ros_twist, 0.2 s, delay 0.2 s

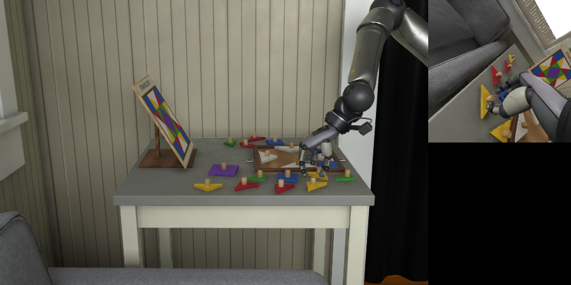R 433 39 37, 0 0 -100, 97 24 0, 14, tips 13 21 104, 13 58 106, 5 36 62, -9 34 55. Base. Camera 363 1117 406, 27 -93 -27, -96 -27 -2

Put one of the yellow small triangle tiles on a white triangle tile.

twist: {linear: {x: -0.001, y: -0.001, z: -0.003}, angular: {x: 0.00, y: 0.00, z: 0.00}}
gripper: {position: 0.004}
thumb: {thumb_x: 0.000, thumb_y: 0.007, thumb_z: 0.000}
index: {index_x: 0.003, index_y: -0.019, index_z: 0.000}
middle: {middle_x: 0.000, middle_y: 0.000, middle_z: 0.000}
ring: {ring_x: 0.000, ring_y: 0.000, ring_z: 0.000}
cmd_vel: {linear: {x: 0.000, y: 0.000}, angular: {z: 0.00}}
